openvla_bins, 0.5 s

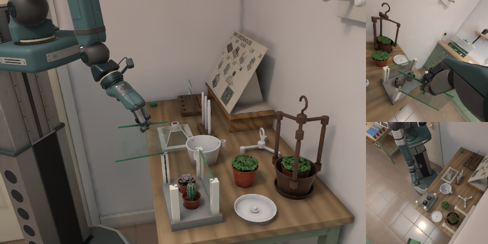R -113 11 913, 25 82 51, 57 30 -77, 0, tips 15 41 124, 23 54 125, 6 54 125. Base. Camera 652, -5 -90 -43

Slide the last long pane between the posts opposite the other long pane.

132 131 123 111 95 132 0 128 128 128 128 128 128 128 128 128 128 128 128
